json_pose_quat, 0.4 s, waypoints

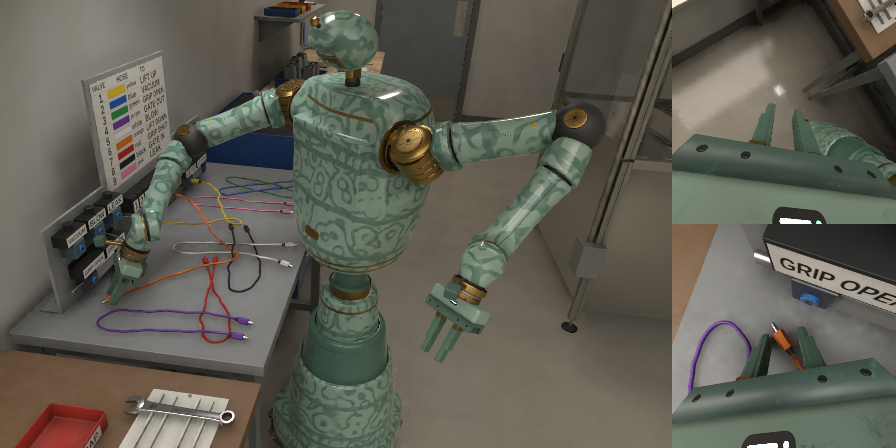R 608 -236 16, 49 -10 -86, -18 -98 1, 37. L 190 480 153, 50 0 -87, -1 -100 0, 25. Base. Camera 822 941 827, -55 -69 -47, -80 60 5
{"right": {"position": [0.608, -0.236, 0.016], "rotation": [0.026, 0.962, -0.087, 0.259], "gripper": 0.037}, "left": {"position": [0.190, 0.480, 0.153], "rotation": [0.001, 0.966, -0.005, 0.257], "gripper": 0.025}, "base": [0.000, 0.000, 0.000]}

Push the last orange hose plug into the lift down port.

{"right": {"position": [0.608, -0.236, 0.015], "gripper": 0.000}}
